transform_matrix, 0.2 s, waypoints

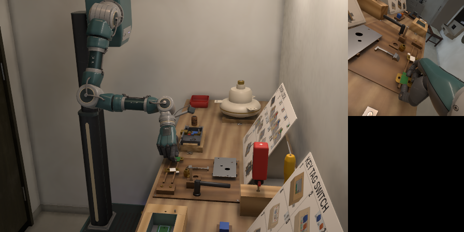R 399 -433 3, 19 -3 -98, 0 -100 3, 12, tips 18 28 105, 18 65 106, 6 44 69, -10 40 61, -21 40 55. Base. Camera 611 -1783 693, -15 93 -35, 99 15 -2
matrix: 0.981 0.000 0.194 0.399 0.006 -0.999 -0.033 -0.433 0.194 0.033 -0.980 0.003; gripper: 0.012; thumb: 0.018 0.028 0.105; index: 0.018 0.065 0.106; middle: 0.006 0.044 0.069; ring: -0.010 0.040 0.061; little: -0.021 0.040 0.055
base: 0.000 0.000 0.000

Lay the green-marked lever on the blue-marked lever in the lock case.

matrix: 0.981 0.000 0.194 0.399 0.006 -0.999 -0.032 -0.433 0.194 0.033 -0.980 0.002; gripper: 0.000; thumb: 0.017 0.034 0.104; index: 0.019 0.059 0.105; middle: 0.006 0.044 0.066; ring: -0.010 0.040 0.059; little: -0.021 0.040 0.054
